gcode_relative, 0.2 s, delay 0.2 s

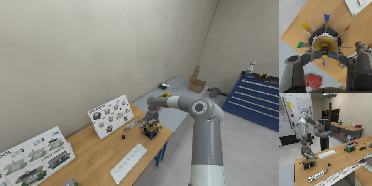R 648 185 117, 0 0 -100, -21 98 0, 11, tips 0 -20 158, 30 101 174, 0 15 160, -30 96 176. Base. Camera 28 174 870, 82 17 -54, 20 -98 0

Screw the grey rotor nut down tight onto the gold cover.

G91 G1 X0.0 Y0.0 Z1.1 A0.0 B0.0 C0.0 S13.4
M100 (thumb) 0.0 -5.0 2.0
M100 (middle) 0.0 8.0 3.0
M100 (ring) 0.0 1.2 -0.1
